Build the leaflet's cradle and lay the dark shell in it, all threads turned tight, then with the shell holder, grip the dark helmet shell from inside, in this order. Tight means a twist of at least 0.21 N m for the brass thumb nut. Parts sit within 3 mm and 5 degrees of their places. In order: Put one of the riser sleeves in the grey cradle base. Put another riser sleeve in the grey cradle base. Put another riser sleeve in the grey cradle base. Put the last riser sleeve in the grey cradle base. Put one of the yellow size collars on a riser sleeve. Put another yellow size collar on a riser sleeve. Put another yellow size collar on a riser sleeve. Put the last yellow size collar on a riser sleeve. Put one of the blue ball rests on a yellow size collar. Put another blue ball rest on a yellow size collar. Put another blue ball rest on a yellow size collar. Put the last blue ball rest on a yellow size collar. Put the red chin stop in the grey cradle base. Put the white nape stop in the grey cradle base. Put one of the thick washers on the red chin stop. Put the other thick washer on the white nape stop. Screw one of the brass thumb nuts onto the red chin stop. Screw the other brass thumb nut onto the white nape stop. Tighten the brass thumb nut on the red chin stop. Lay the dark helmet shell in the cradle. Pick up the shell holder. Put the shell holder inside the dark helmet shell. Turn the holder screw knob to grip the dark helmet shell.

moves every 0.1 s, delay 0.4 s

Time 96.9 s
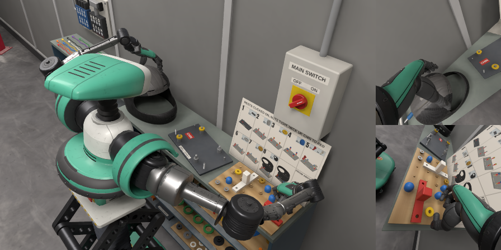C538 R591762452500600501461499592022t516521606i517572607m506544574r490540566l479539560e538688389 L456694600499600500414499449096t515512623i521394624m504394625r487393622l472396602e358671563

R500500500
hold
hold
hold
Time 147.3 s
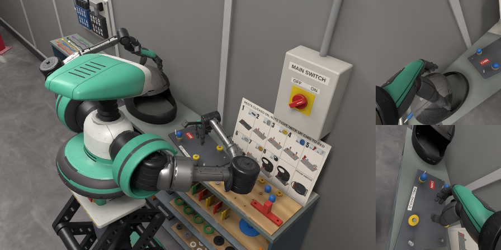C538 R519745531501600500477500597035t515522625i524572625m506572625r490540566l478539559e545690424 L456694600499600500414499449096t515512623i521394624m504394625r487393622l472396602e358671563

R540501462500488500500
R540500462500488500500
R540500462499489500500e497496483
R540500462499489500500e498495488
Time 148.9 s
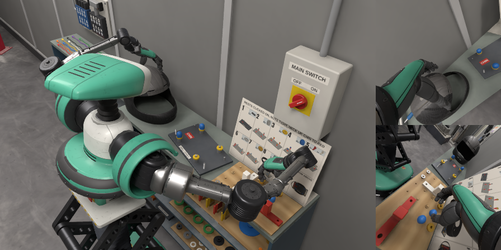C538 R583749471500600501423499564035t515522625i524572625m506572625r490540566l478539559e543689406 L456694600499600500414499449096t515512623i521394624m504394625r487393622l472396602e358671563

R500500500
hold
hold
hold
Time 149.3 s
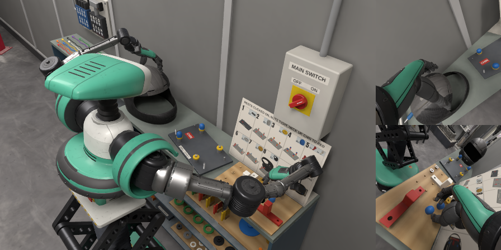C538 R586756468500600500419500559035t515522625i524572625m506572625r490540566l478539559e543691409 L456694600499600500414499449096t515512623i521394624m504394625r487393622l472396602e358671563

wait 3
R499505501
R499512501
R499518501
R500521500e500505508
R500517500e501504507
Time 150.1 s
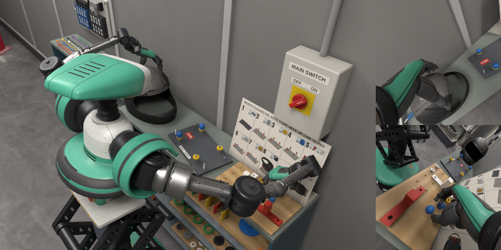C538 R586756468500600500419500559035t515522625i524572625m506572625r490540566l478539559e543692410 L456694600499600500414499449096t515512623i521394624m504394625r487393622l472396602e358671563

R500510500500500500500
hold
hold
hold
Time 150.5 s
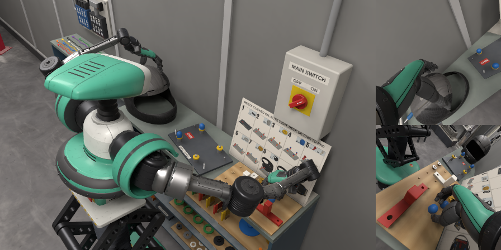C538 R586764469500600500419500559035t515522625i524572625m506572625r490540566l478539559e543694413 L456694600499600500414499449096t515512623i521394624m504394625r487393622l472396602e358671563

Rt500504500i500497500m500497500
R500500500t500506500i500495500m500495500
Rt500506500i500495500m500495500
Rt500506500i500495500m500495500
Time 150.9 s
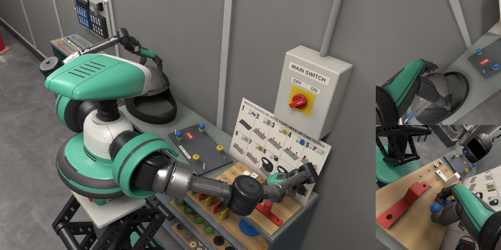C538 R586765469500600500419500559035t515522625i524572625m506572625r490540566l478539559e543694413 L456694600499600500414499449096t515512623i521394624m504394625r487393622l472396602e358671563

Rt500506500i500495500m500495500
Rt500501500i500499500m500495500
Rm500494500
Rt501506498i499497499m500498499
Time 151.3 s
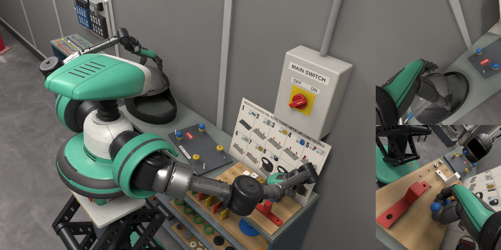C538 R586765469500600500419500559024t515527625i524567625m506566626r490540566l478539559e543694413 L456694600499600500414499449096t515512623i521394624m504394625r487393622l472396602e358671563

Rt501514497i499493499m500497498r500501498l501501499
Rt502518495i499492498m500495497r500500497l501501497
R500499500i499492498r500500497
R500495500r500500497l501500497
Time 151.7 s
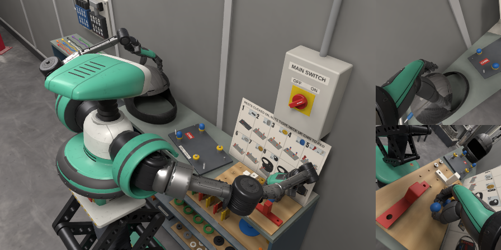C538 R586765469500600500419500559021t515527625i524566626m506562626r490540566l478539559e543694413 L456694600499600500414499449096t515512623i521394624m504394625r487393622l472396602e358671563

R500489500500501500500r500500497
R500483500500503500500t502514496r500500497l500500498
R499478501500505500500
R495470506500509500500r500500497l500500498
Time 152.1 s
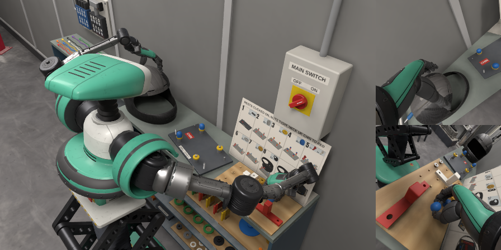C538 R586765469500600500419500559019t515530625i524566626m507563625r490540563l479540556e543694413 L456694600499600500414499449096t515512623i521394624m504394625r487393622l472396602e358671563

R490464513500512500500
R483466525500514501500r500501497l500501498
R476474536500516501500e499490488
R470486544501517500500e500493493
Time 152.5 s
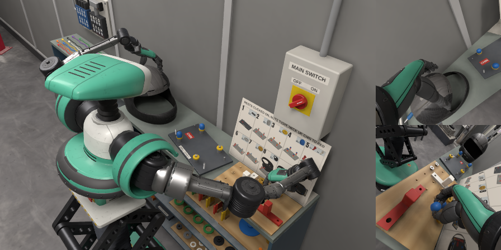C538 R585756470500600500424500565019t515530625i524566626m507563625r490540560l479540554e543691407 L456694600499600500414499449096t515512623i521394624m504394625r487393622l472396602e358671563

R468494546501517500500t502516495i498490497m499493497r499501499l500501499
R468499546501517500500t502518495i498489497m499492497
R468501546500517500500t502520494m499491497r499501499l500501499
R468501547500517500500r500502499
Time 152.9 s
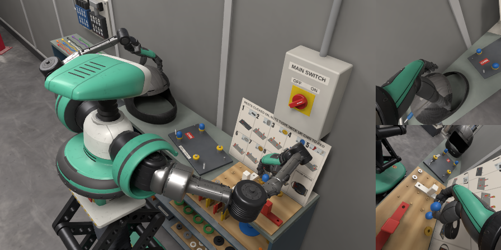C538 R576745483500600499440501580019t515530625i524566626m507563625r491541557l479541552e543687402 L456694600499600500414499449096t515512623i521394624m504394625r487393622l472396602e358671563

R468500548501516500500e504499518
R468500547501516500500i499488496m500492496
R468500547501517500500
R467500547501517500500
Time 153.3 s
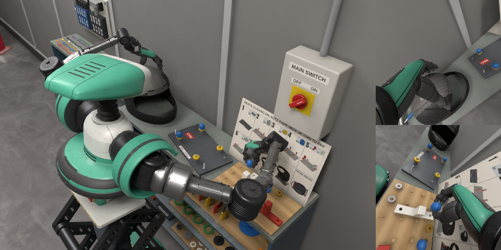C538 R563745502500600499461501592018t514531625i524565626m506562625r490542556l478542551e543688405 L456694600499600500414499449096t515512623i521394624m504394625r487393622l472396602e358671563

R468501546501517499500
R471505543500515499500
R475509537500514499500e498501534
R482513526500511499500
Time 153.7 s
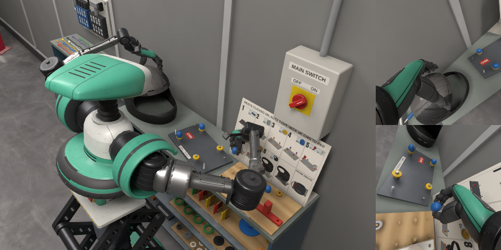C538 R549745522499600500484500599017t514530625i525565625m506562625r490543556l478542551e545688416 L456694600499600500414499449096t515512623i521394624m504394625r487393622l472396602e358671563

R490515515500508499500
R496512506500505500500t504517495i498491498m500494498
Rt504514496i498492498m500495498
R500500500
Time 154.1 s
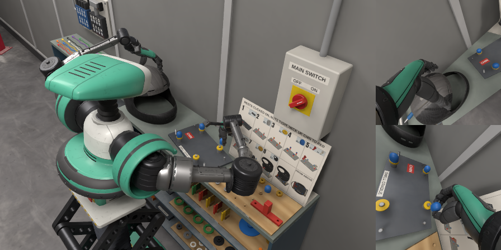C538 R539748537500600499504501600017t514530625i525564625m506562625r490543556l478542551e544688429 L456694600499600500414499449096t515512623i521394624m504394625r487393622l472396602e358671563

Rt502514496
hold
hold
hold
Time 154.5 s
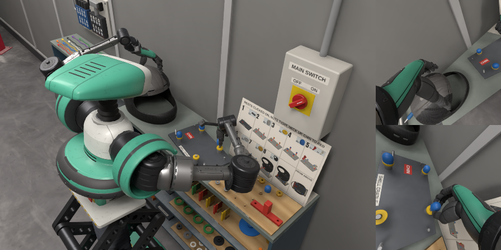C538 R538751538500600499508501600018t515530625i524565626m506562625r490543556l478542551e544690431 L456694600499600500414499449096t515512623i521394624m504394625r487393622l472396602e358671563

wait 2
R500504498
R500508497
R500508497
R501505499
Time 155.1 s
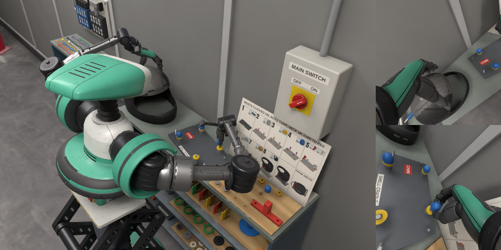C538 R538751538500600499508501600018t515530625i524565626m506562625r490543556l478542551e544690431 L456694600499600500414499449096t515512623i521394624m504394625r487393622l472396602e358671563

R501504500
R500504500
R499503500
R499504500
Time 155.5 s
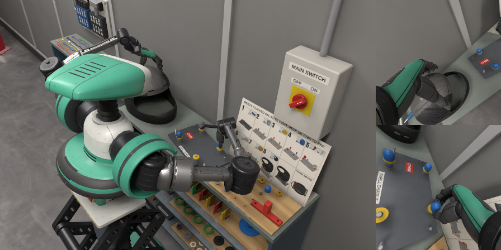C538 R538754538500600499508501600018t515530625i524565626m506562625r490543556l478542551e543691430 L456694600499600500414499449096t515512623i521394624m504394625r487393622l472396602e358671563

hold
hold
hold
hold
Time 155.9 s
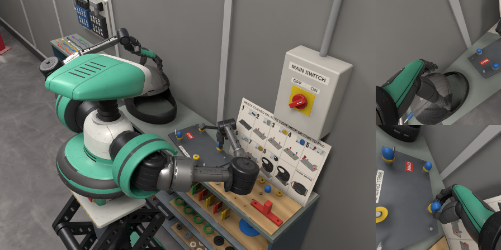C538 R538756538500600499508501600018t515530625i524565626m506562625r490543556l478542551e543692431 L456694600499600500414499449096t515512623i521394624m504394625r487393622l472396602e358671563

hold
R500502499t502521493i498487496m500492497r500500501l500500501
R500505499t503529489i497483494m499488495
R500507499t504531487i497482493m499487494
R499507499t506534485i497481493m499485493r500500499l501500500
R500510499t507538482i497479492m500484492
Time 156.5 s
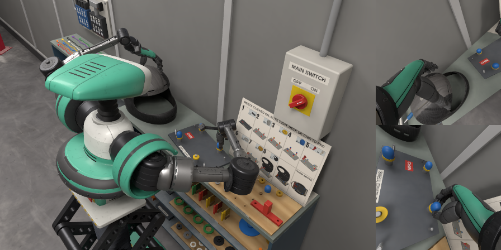C538 R538756538500600499508501600018t514530625i524565626m506562625r490543556l478542551e543692431 L456694600499600500414499449096t515512623i521394624m504394625r487393622l472396602e358671563

R500512499t508539481m500483492
Ri496479492
Rt507539480i495481493
hold
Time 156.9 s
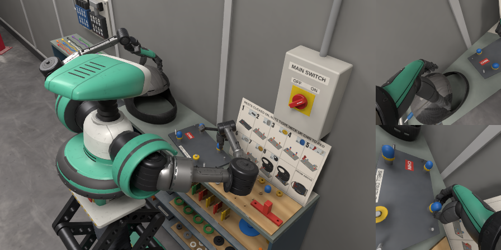C538 R538757538500600500508500600016t513532624i525564625m505561624r490543556l478542551e543693431 L456694600499600500414499449096t515512623i521394624m504394625r487393622l472396602e358671563

hold
R499508499
R499505499
R499503499
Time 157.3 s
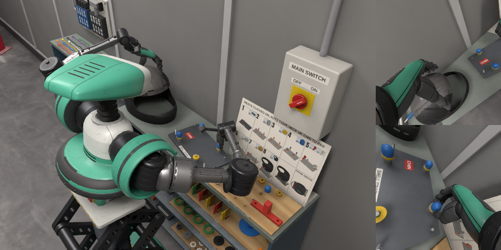C538 R538757538500600501508499600015t512532624i524564625m507561624r490543556l478542551e543693431 L456694600499600500414499449096t515512623i521394624m504394625r487393622l472396602e358671563

R499500499
R499498499
R499496499
R499495499
Ri497479492m499482491
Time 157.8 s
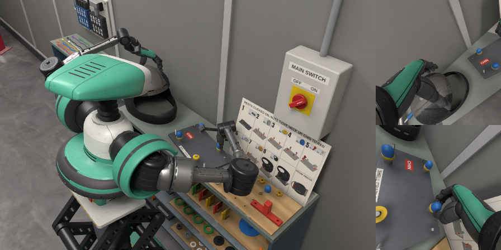C538 R538757538500600500508500600016t512532624i524564625m507561624r490543556l478542551e543693431 L456694600499600500414499449096t515512623i521394624m504394625r487393622l472396602e358671563

hold
hold
hold
hold
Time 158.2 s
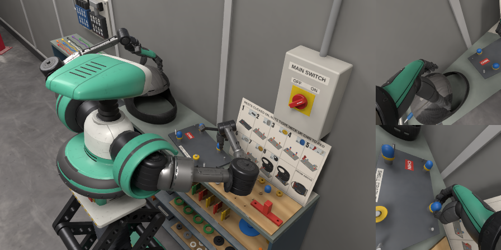C538 R538757538500600500508500600016t513532624i524564625m507562625r490543556l478542551e543693430 L456694601499600500414499449096t515512623i521394624m504394625r487393622l472396602e358671563

Rt502521493i497490497m498490496
Rt501500500i499500500m500499500
Rt500499500i500501500m500501500
Rt500499500i500501500m501501500
Rt500499499i500501499m500501499
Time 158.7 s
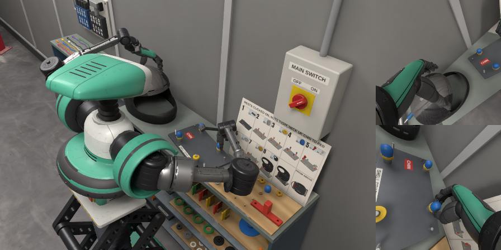C538 R538757538500600500508500600016t514532624i526564625m509562625r490543556l478542551e543693430 L456694601499600500414499449096t515512623i521394624m504394625r487393622l472396602e358671563

Rt500498500i500501500m500501499
Rt501491500i499507500m499507499r500500503l500498502
Rt501492500i499508500m499507499r500499504l500499503
Ri498505500m498506500r500498507l501498506
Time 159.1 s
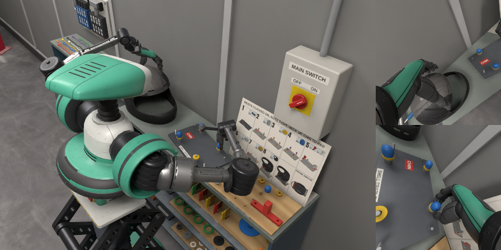C538 R538756537500600499508501600022t513529624i526568626m509566626r490543556l478542551e543693430 L456694600499600500414499449096t515512623i521394624m504394625r487393622l472396602e358671563

Rt501499500i498499500m498501500l500499504
R501493500r500500503l500500503
R501480500500502500500r500500502l500500502e503489498
R503469495500507500500i500499500r500500502e504484493
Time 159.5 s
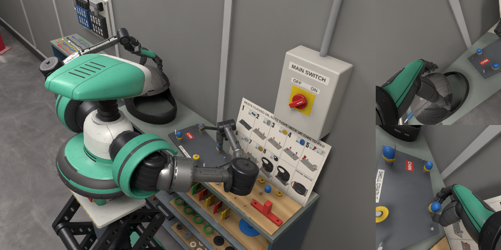C538 R538756537500600499508501600037t514522624i525575625m508573625r490542560l478540555e543693430 L456694600499600500414499449096t515512623i521394624m504394625r487393622l472396602e358671563

R509464488500513500500
R516468480500518500500r500499501l500500501
R522479472500520500500r500499501
R527488467500519500500
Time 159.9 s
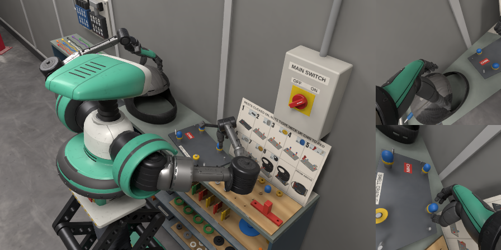C538 R538749537500600500512500599035t515522624i524572626m506572625r490541564l478540558e544689429 L456694600499600500414499449096t515512623i521394624m504394625r487393622l472396602e358671563

R529495465499519500500
R528499464499519500500e499495472
R528500464500519500500e498494473
R528499465500519500500
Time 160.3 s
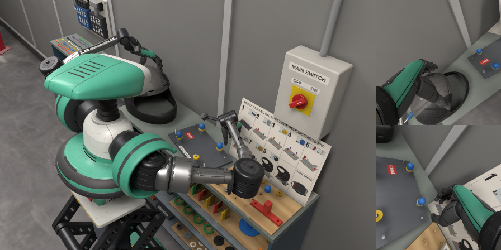C538 R547739526500600500538500593035t515522624i524572626m506572625r490540566l478540559e545685419 L456694600499600500414499449096t515512623i521394624m504394625r487393622l472396602e358671563

R528500465499520500500
R528500465499520500500
R529500465499519500500
R529500464500519500500
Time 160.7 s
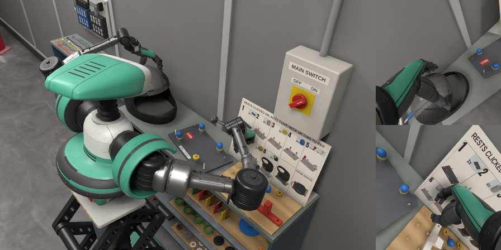C538 R559739512500600500562500579035t515522624i524572626m506572625r490540566l478540559e545683407 L456694600499600500414499449096t515512623i521394624m504394625r487393622l472396602e358671563

R528502464500519500500
R527506465499519500500
R527512467499520500500e496498489
R523521472500519500500
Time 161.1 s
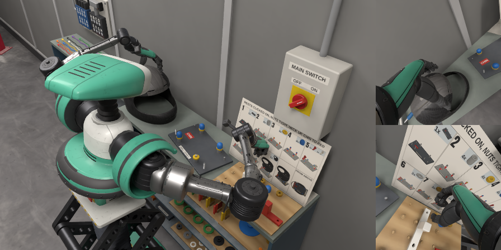C538 R571739497500600500581500558035t515522624i524572626m506572625r490540566l478540559e542683397 L456694600499600500414499449096t515512623i521394624m504394625r487393622l472396602e358671563

R517529480500518500500
R510533487499516500500
R505529494499514500500
R501520498500509500500
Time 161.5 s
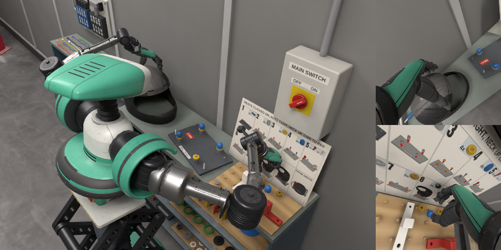C538 R582744484500600500594500533035t515522624i524572626m506572625r490540566l478540559e540682392 L456694600499600500414499449096t515512623i521394624m504394625r487393622l472396602e358671563

R500509499
hold
hold
hold
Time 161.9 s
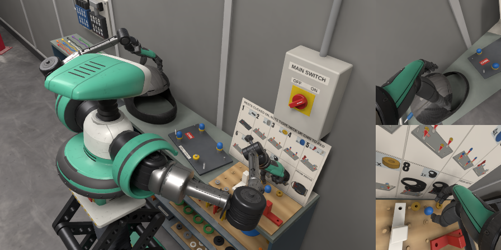C538 R585756480499600499599501514035t515522624i524572626m506572625r490540566l478540559e541687395 L456694600499600500414499449096t515512623i521394624m504394625r487393622l472396602e358671563

hold
hold
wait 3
R499505500500501499500
R499512500499501499500
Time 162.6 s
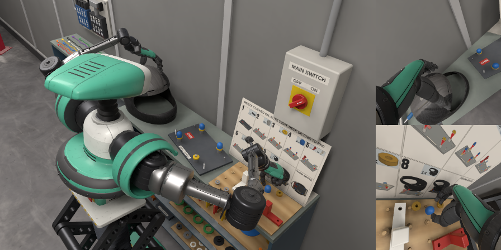C538 R585756480499600500599501514035t515522624i524572626m506572625r490540566l478540559e541687395 L456694600499600500414499449096t515512623i521394624m504394625r487393622l472396602e358671563

R499518499
R500519500
R499516500
R500510500
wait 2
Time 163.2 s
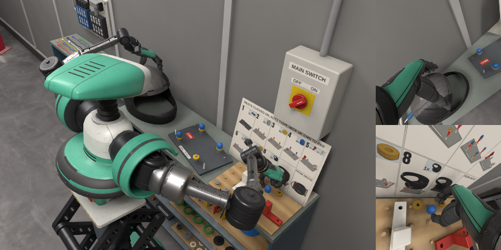C538 R584761480500600499599500513035t515522624i524572626m506572625r490540566l478540559e541689397 L456694600499600500414499449096t515512623i521394624m504394625r487393622l472396602e358671563

hold
R500502500t500502500i500497500m500498500
Rt500504500i500494500m500496500
hold
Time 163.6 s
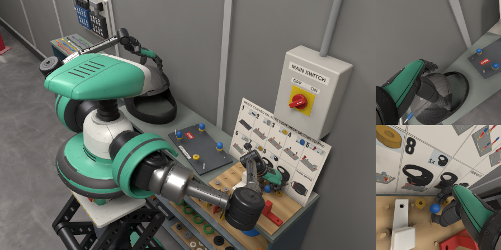C538 R584765480500600499599500513035t515522624i524572626m506572625r490540566l478540559e541690397 L456694600499600500414499449096t515512623i521394624m504394625r487393622l472396602e358671563

R500502499t501505500i500494500m500496500
Rt501505500i500494500m500496501
Rt500504500i500494500m500496501
Rt500499500i500499500m500495500
Rm500494500
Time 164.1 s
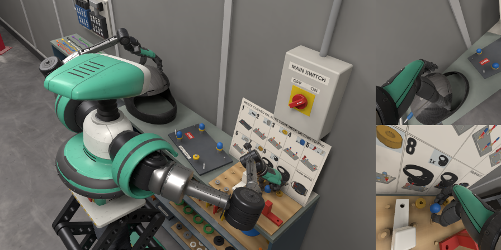C538 R584765480500600499599500513027t515525624i524566626m506568625r490540566l478540559e541690397 L456694600499600500414499449096t515512623i521394624m504394625r487393622l472396602e358671563

Rm500494500
Rm500494500
Rt501508498i499495498m500498498
Rt501515497i499492498m500496497r500500497l501500498
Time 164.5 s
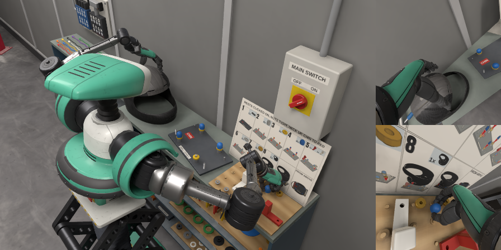C538 R584765480500600499599500513023t514525625i524564626m506562626r490540566l478540559e541690397 L456694600499600500414499449096t515512623i521394624m504394625r487393622l472396602e358671563

R500499500t501511498i499495499m500498498
R500495500t501511498i499494499m500497499r500500497l501500497e501496499
R500489500t502512497i499492498m500495498r500500497e501493498
R499483500500499500500t502513496r500500497l500500498e501492496
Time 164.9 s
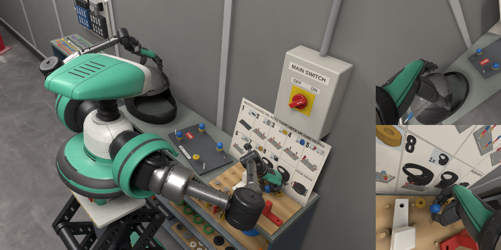C538 R584765480500600499599500513020t515526624i524563625m506560625r490540565l479540559e541690397 L456694600499600500414499449096t515512623i521394624m504394625r487393622l472396602e358671563

R498476501500497500500m499494497r500500497l500500498
R494469504500492500500t502514497r500500497l500501498
R487462508500488500500i498491497l500501498
R474466515500485500500r500501498l500501498
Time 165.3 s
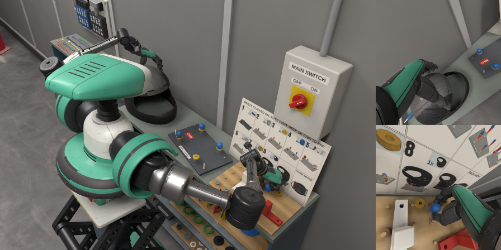C538 R584761480500600499599500513020t515527624i524563626m507561625r490540561l479540556e541688397 L456694600499600500414499449096t515512623i521394624m504394625r487393622l472396602e358671563

R462475521500483500500t502515496l500501498
R454486527500483501500t502517495i498490497m500494497r500501498l500501498
R451494529500483501500t502518495m500493497r499501499e504499511
R450499529500482500500r499501499e505501515
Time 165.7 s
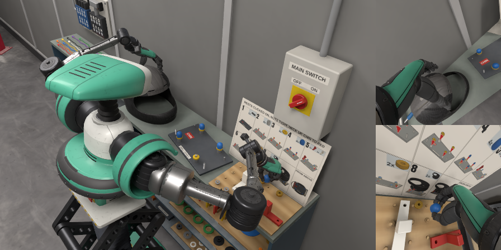C538 R579748483501600499596500528019t514527624i524562626m506560625r491540558l479541553e541684393 L456694600499600500414499449096t515512623i521394624m504394625r487393622l472396602e358671563

R451500529500482500500t502518495i498489496r499502499e505503518
R451501528500483500500e505506521
R450499528500483500500e505505524
R450500528500483501500e505506527
